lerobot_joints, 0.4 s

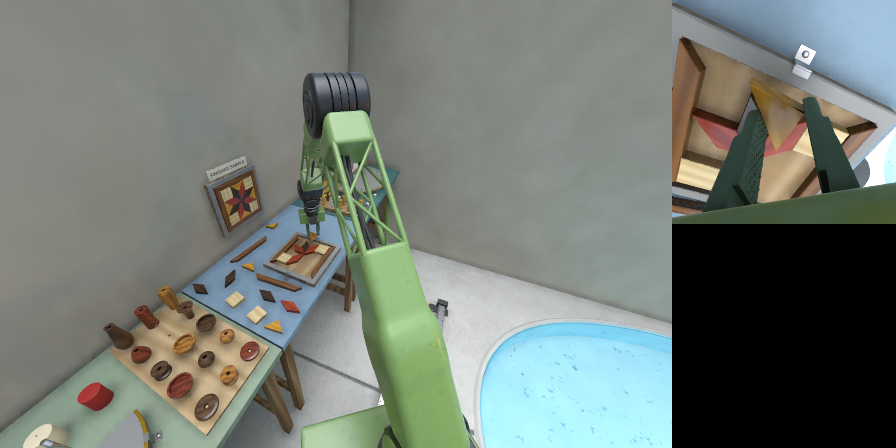R joints -8 42 102 0 37 6, 860 105 62, 0 0 -100, 3 -100 0, 33. Torso joints 554. Base. Head -12 36. Camera 26 176 721, 79 -17 -58, -21 -98 0
{"j1.pos": -7.6, "j2.pos": 42.0, "j3.pos": 101.5, "j4.pos": -0.3, "j5.pos": 36.6, "j6.pos": 6.1, "grip.pos": 32, "t1.pos": 553.7, "forward.pos": 0.0, "left.pos": 0.0, "turn_left.pos": 0.0, "pan.pos": -12.2, "tilt.pos": 35.6}

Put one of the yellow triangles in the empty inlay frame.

{"j1.pos": -11.7, "j2.pos": 41.6, "j3.pos": 102.8, "j4.pos": -0.4, "j5.pos": 35.8, "j6.pos": 28.1, "grip.pos": 23, "t1.pos": 553.7, "forward.pos": 0.1, "left.pos": 0.0, "turn_left.pos": 0.0, "pan.pos": -12.0, "tilt.pos": 35.6}
